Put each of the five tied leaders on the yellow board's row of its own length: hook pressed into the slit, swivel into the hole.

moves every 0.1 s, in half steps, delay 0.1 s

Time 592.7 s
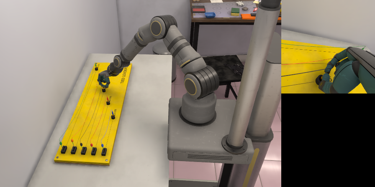C539 R442725541482597482432500573000t514529589i517545591m505537555e518625503

R501480501499500501500t500497500i499503500
R509462505492498506500t500495501i499507501m500499502
R526436511482494516500t500497501m500499505
R553412517472492526500t501500501i499504500m500500505
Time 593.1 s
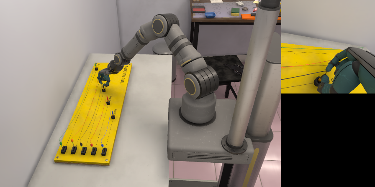C539 R442721541480596480432501573006t514525590i516551592m505536556e520623503

R582398521467490532500m500500504
R604392519465488536500t500501500i499501500m500501503
R616390518465488536500m500500502
R612398516468488533500
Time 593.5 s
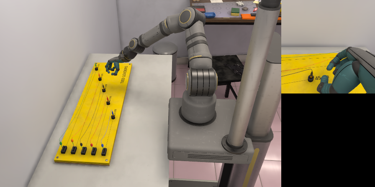C539 R456705543466586461428502569007t515525590i515554592m505536561e546623513

R596414512472490529500
R568440507479492522500
R538466503
hold
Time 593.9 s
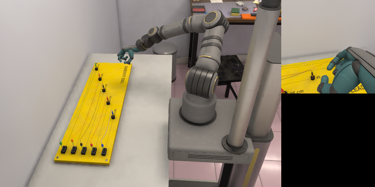C539 R471691545456573448424500565007t514525590i515554592m505536562e570627512

hold
hold
hold
hold
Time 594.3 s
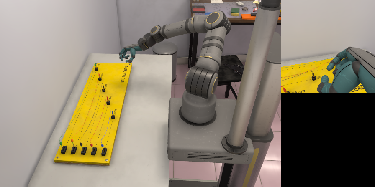C539 R472690545455572447424500565007t514525590i515554592m505536562e572628511

hold
hold
hold
hold
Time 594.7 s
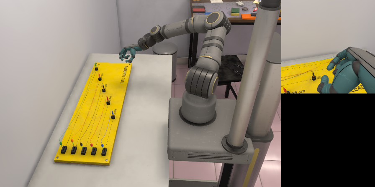C539 R472690545455572447424501565007t514525590i515554592m505536562e572628511

hold
hold
hold
hold
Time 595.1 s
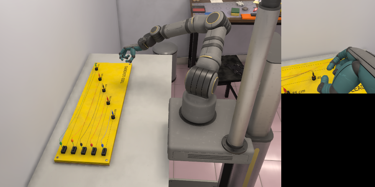C539 R472690545455572447424501565007t514525590i515554592m505536562e572628511

done
